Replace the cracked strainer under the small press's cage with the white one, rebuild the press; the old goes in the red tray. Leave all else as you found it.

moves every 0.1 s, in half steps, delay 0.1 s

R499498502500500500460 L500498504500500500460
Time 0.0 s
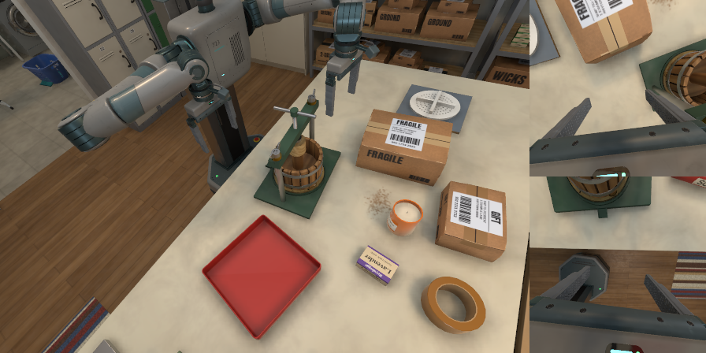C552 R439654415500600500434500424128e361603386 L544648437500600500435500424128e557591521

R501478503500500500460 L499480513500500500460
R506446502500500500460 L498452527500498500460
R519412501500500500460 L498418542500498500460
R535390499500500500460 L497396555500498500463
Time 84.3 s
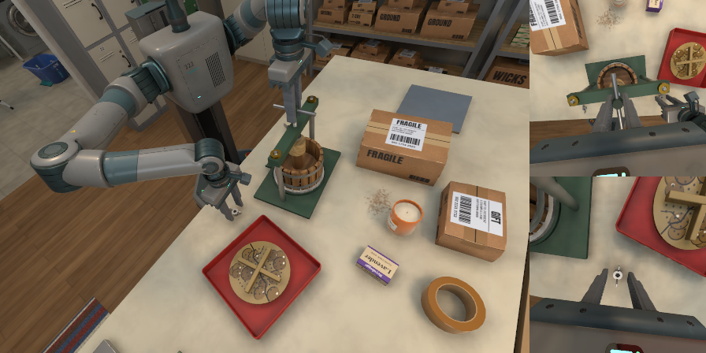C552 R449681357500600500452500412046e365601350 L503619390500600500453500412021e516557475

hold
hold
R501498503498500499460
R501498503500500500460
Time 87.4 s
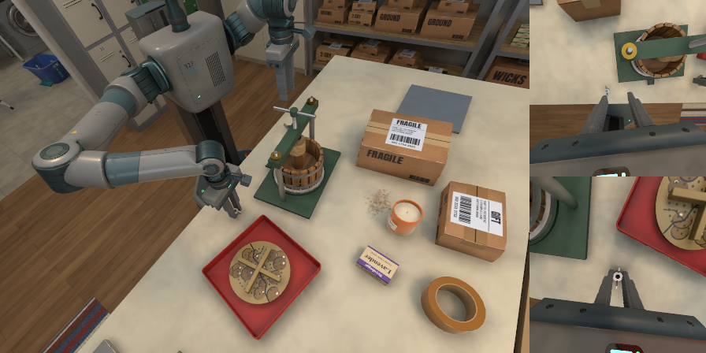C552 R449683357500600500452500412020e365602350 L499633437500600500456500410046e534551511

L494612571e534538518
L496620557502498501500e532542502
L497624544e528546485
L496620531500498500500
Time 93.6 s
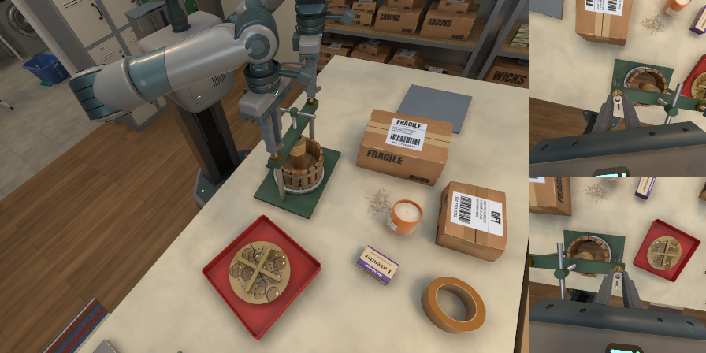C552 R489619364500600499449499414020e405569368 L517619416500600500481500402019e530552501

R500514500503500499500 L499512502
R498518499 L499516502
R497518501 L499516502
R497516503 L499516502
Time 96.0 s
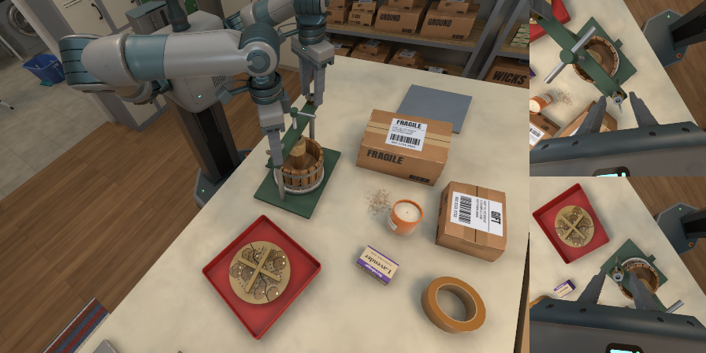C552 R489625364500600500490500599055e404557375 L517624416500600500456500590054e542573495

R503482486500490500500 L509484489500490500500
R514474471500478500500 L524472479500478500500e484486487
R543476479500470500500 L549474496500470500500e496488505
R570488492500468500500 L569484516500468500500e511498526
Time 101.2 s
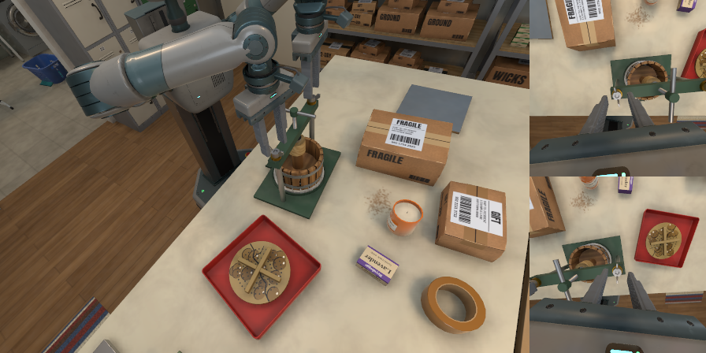C552 R489618364500600501428501431046e405567369 L517618416501600500457501410045e532554500

hold
hold
hold
hold
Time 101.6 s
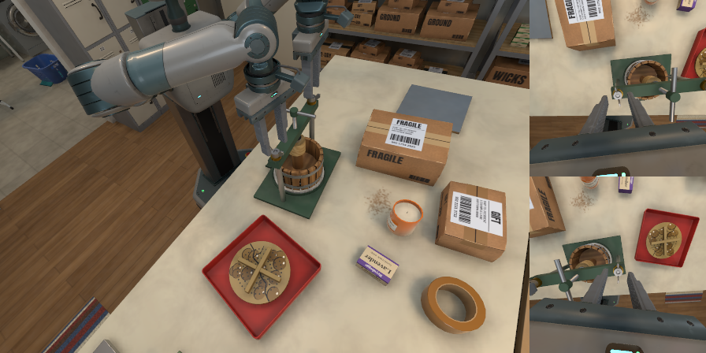C552 R489618364500600501428500431046e405567369 L517618416500600500456500410045e532554500

hold
R499518502498488499500 L499518502499492502500
R497534501498476499500 L499536502499486502500
R497540501498472499500 L499542502500484500500
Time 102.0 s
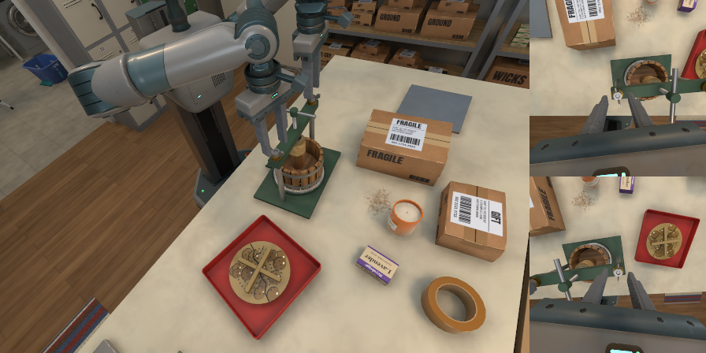C552 R489619364500600500430500428046e405567369 L517619416500600500458500409045e532555500

R500530500500478500500 L499530502500488500500
R499516502500486500500 L499516502
hold
hold
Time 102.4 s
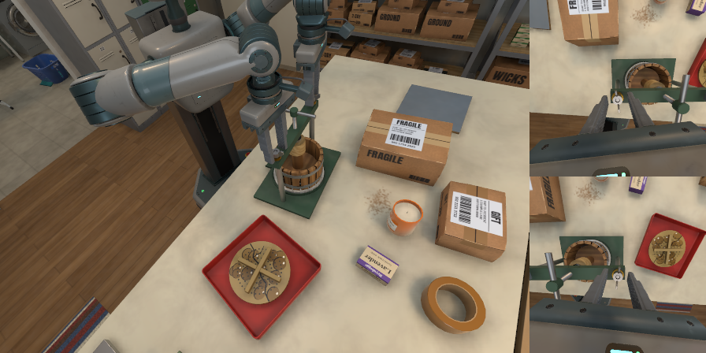C552 R489625364500600500440500420046e405571367 L517625416500600500464500407045e534557500

R497498503500500500460 L499498502500500500460
R497498501500502500460 L497498501500500500460
R499498502500502500460 L497498501500500500469
R499498502500500500480
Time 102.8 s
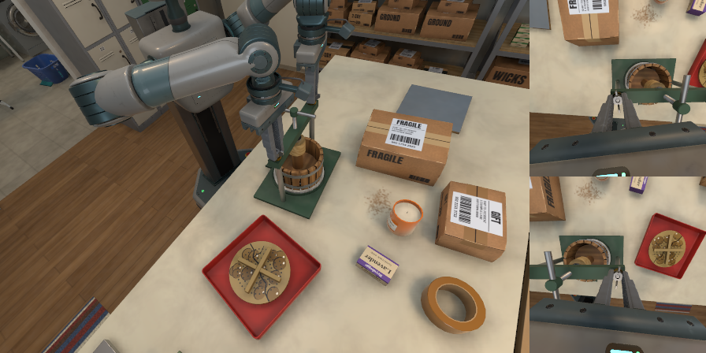C552 R489625364500600500440500420020e405571366 L517625416500600500464500407019e534557500

R499498502500506500500 L497498501500508500500
R499498502500544500500 L497498501500544500500e505512493
R499498502500588500500 L497498501500586500500
R499498502500620500500e505478513 L497500501500616500500
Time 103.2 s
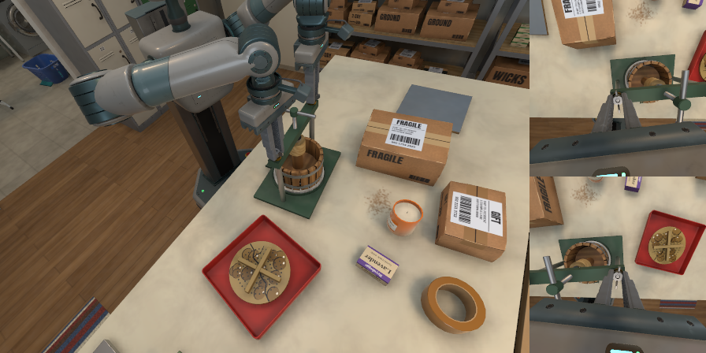C552 R489625364500600500430500429020e405571367 L517625416500600500452500412019e534557500

R499500502500630500500 L498500504500628500500
R499500502500632500500 L498500504500632500500e522540489
R499500502500634500500 L498500504500632500500
R499500502500634500500e507474520 L498500504500632500500
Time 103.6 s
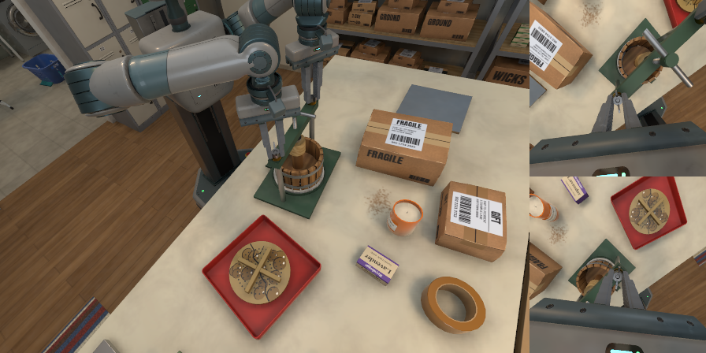C552 R489625364500600500400500497020e404566369 L517625416500600500405500469019e538563498

R499500502499634502500 L498500504500632500500e516538487
R499500502499634502500 L500500504500632500500
R499500502499634502500 L500500504500630500500e513536488
R499500502497634501500 L501500503500630500500
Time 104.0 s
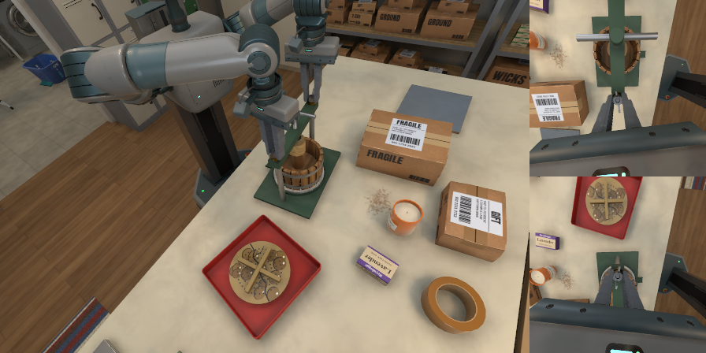C552 R489625364500600500428500570020e404561372 L517625416500600500411500545019e541569497

R499500502497634501500 L501500503500632500500e512534487
R499500502499634502500 L501500503500632500500
R498500504500634500500e510470528 L501500503500632500500e509530489
R498500504500634500500 L503500503500632500500
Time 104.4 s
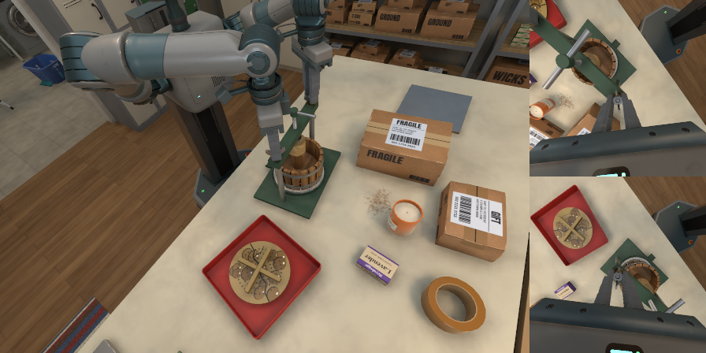C552 R489625364500600500510500599020e405555377 L517625416500600500478500598019e543576495

R498500504500634500500 L504500502500632500500
R498500504499634502500 L502500501500632500500e506530485
R498500504499634502500 L502500501500632500500
R498500504499636502500e521470539 L502500501500632500500e504518491
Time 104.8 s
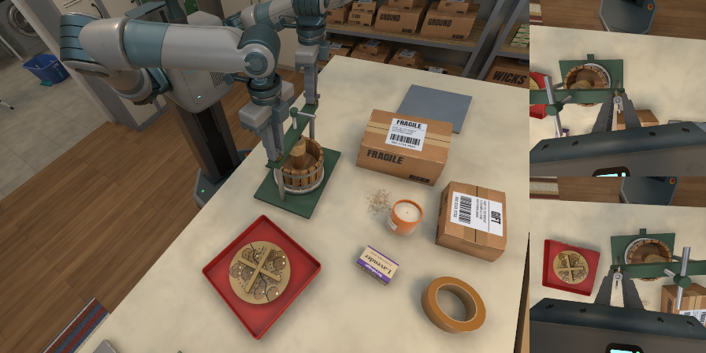C552 R489625364500600501578500563021e406549382 L517625416500600500553500585020e544581493

R501498503500630500500 L500500500500626500500e499502497
R499498502498592499500 L499500502500590500500
R499498502498548499500
hold
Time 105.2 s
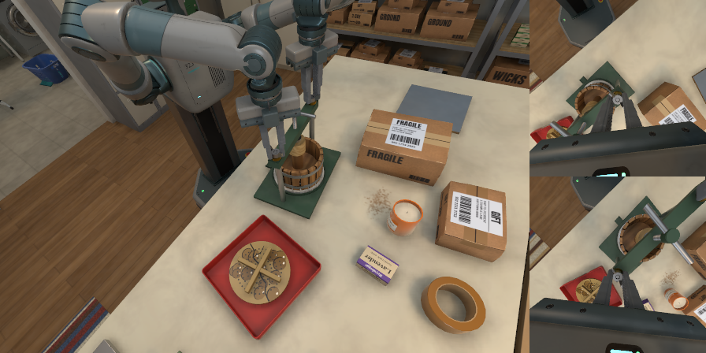C552 R489625364500600501599500511021e407545387 L517625416500600500590500545021e544581493

hold
hold
R499496502500504500519 L499498502500504500519
hold
R499498502500504500500
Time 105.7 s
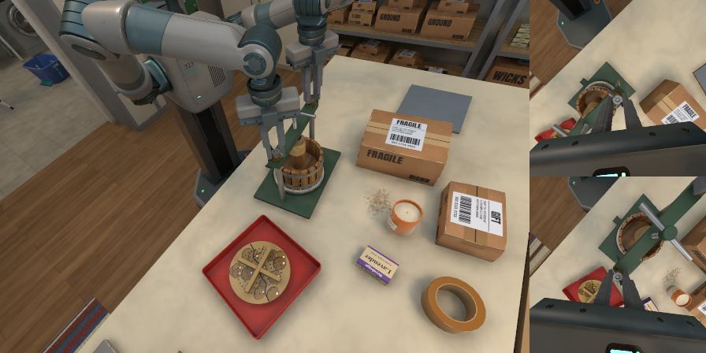C552 R489625364500600500600500509029e408545388 L517625416500600500591500543026e545581493

hold
R497494503 L497494503e496494498
R497472503e500508489 L497474503e488466504
R498446504e497514481 L498446504e474434511
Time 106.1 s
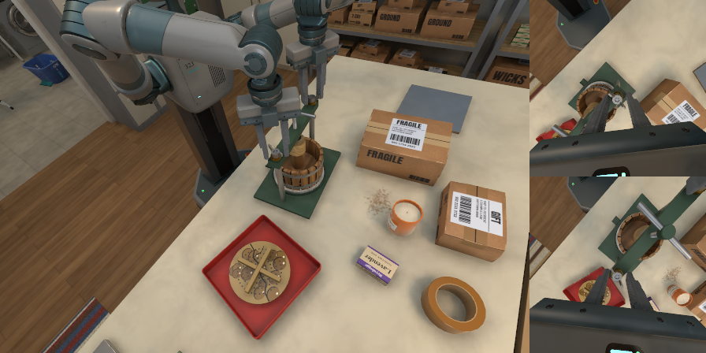C552 R489625364500600501600500507040e408545388 L517625416500600500591500541040e544581493

R497418501e495522474 L497416503e463416511
R490404503e494524474 L492400508e460422507
R467404502e474514474 L480404527e463424522
R440418504e451496482 L467418549e474432537
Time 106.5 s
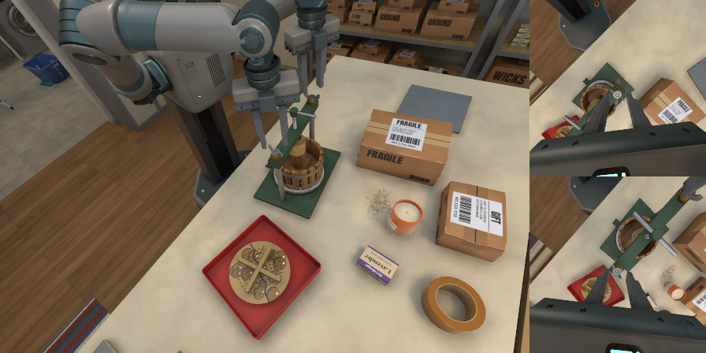C552 R489614364500600500600500507040e406547385 L517614416500600500591500541040e539568495

R414438504 L451438571e488446551
R402454507 L442454582e499464554
R406468507 L447468577e504476547
R424478506 L456478564e504484536
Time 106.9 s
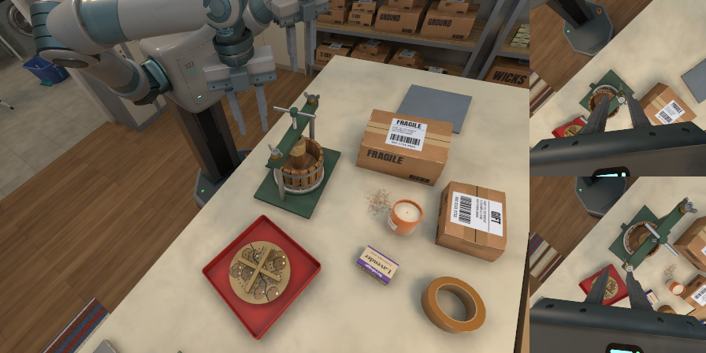C552 R477602364500600500600500507040e393544382 L510602426500600500591500541040e536558504

R454486503 L473488539
R478494502 L488494519
L497498507
hold
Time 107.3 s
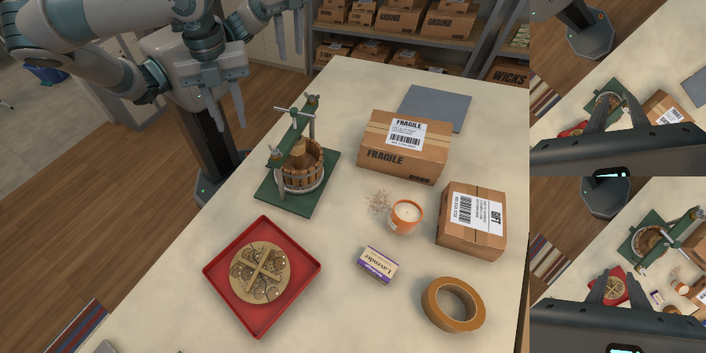C552 R467599365500600500600500507040e384543381 L504599434500600500591500541040e537555509

hold
hold
hold
hold
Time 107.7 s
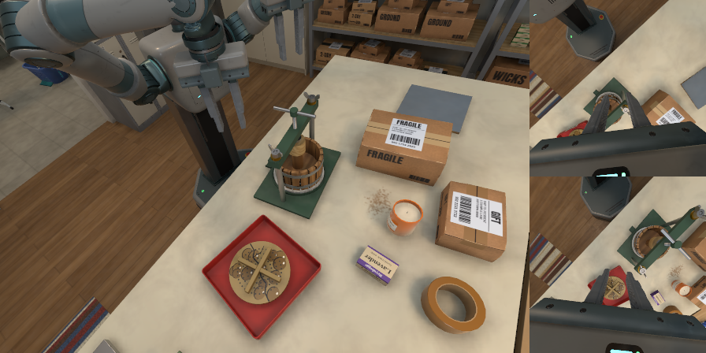C552 R467599365500600501600500507040e383543381 L504599434500600500591500541040e537555509

L497498503
hold
hold
hold
hold
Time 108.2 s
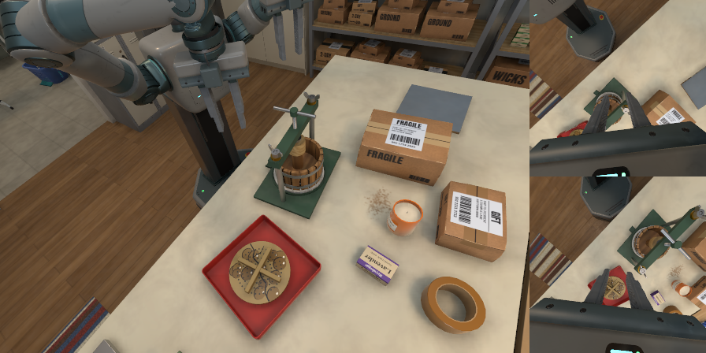C552 R467599365500600501600500507040e384543381 L504599434500600500591500541040e537555509

hold
hold
hold
hold
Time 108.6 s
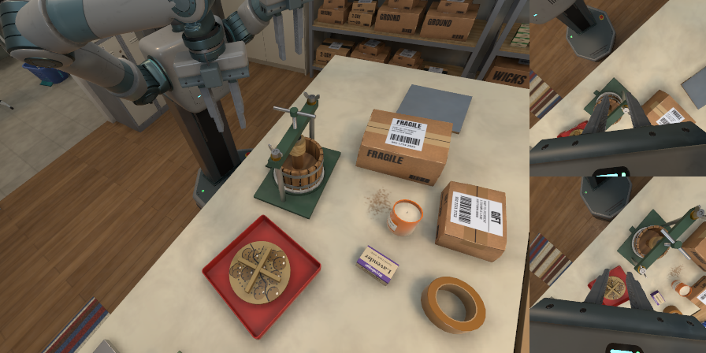C552 R467599365500600501600500507040e384543381 L504599434500600500591500541040e537555509

hold
hold
hold
hold
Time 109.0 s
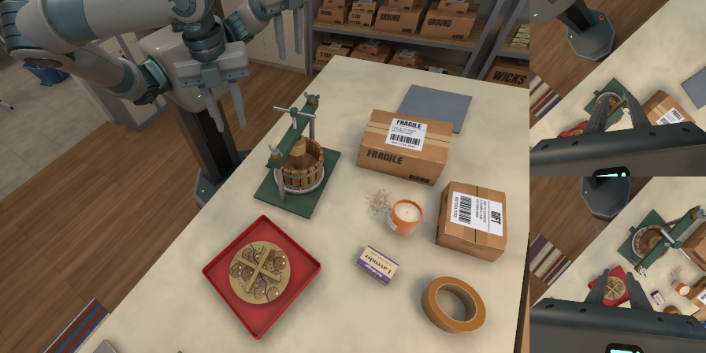C552 R467599365500600501600500507040e384543381 L504599434500600500591500541040e537555509

done
